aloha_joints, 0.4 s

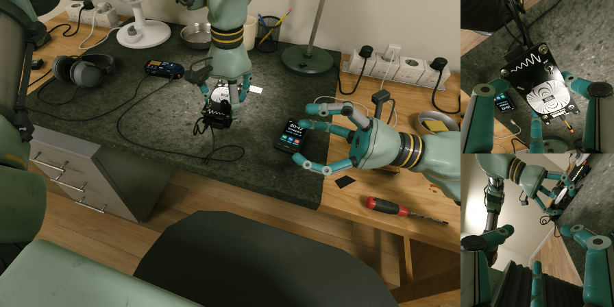R joints 40 37 -41 110 -71 57 -74, 437 -4 155, -5 100 -1, 0 -1 -100, 86, tips 0 -51 147, 44 26 147, -44 25 147. L joints 113 33 -115 97 -99 90 123, 517 177 105, 1 -1 -100, -3 100 -1, 66, tips 0 49 147, 31 -21 147, -30 -20 147. Torso joints 223. Camera 97 25 489, 58 20 -79, 33 -94 0
[1.973, 0.581, -2.006, 1.695, -1.723, 1.573, 2.144, 0.47, 0.000, 0.049, 0.147, 0.031, -0.021, 0.147, -0.030, -0.020, 0.147, 0.698, 0.645, -0.710, 1.917, -1.236, 0.994, -1.294, 0.61, 0.000, -0.051, 0.147, 0.044, 0.026, 0.147, -0.044, 0.025, 0.147, 0.223]

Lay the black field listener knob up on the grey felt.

[1.836, 0.541, -2.062, 1.280, -1.699, 1.559, 1.788, 0.45, 0.000, 0.047, 0.147, 0.033, -0.019, 0.147, -0.031, -0.018, 0.146, 0.697, 0.645, -0.709, 1.918, -1.236, 0.994, -1.294, 0.60, 0.000, -0.051, 0.146, 0.045, 0.026, 0.147, -0.044, 0.025, 0.147, 0.223]
